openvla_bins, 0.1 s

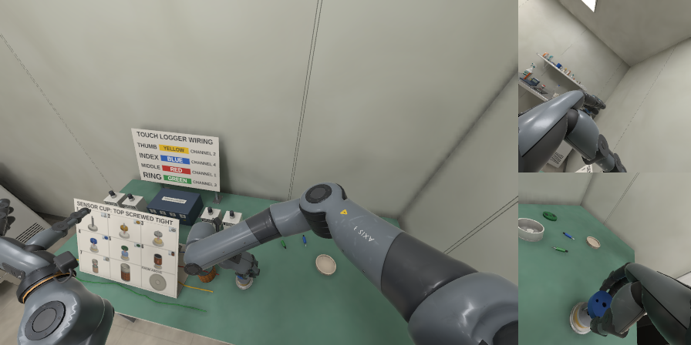R -54 336 654, 2 76 65, 98 12 -17, 45, tips 17 13 124, 26 75 125, 6 75 125, -14 43 56. L -433 79 382, -25 -60 76, 90 15 42, 96, tips 17 13 122, 29 -106 123, 6 -107 125, -18 -107 121. Base. Camera 777, 0 -76 -65

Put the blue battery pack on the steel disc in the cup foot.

128 129 129 128 128 128 79 128 128 128 128 128 128 128 128 128 128 128 128 128 128 128 128 128 128 255 128 128 128 128 128 128 128 128 128 128 128 128 128 128 128
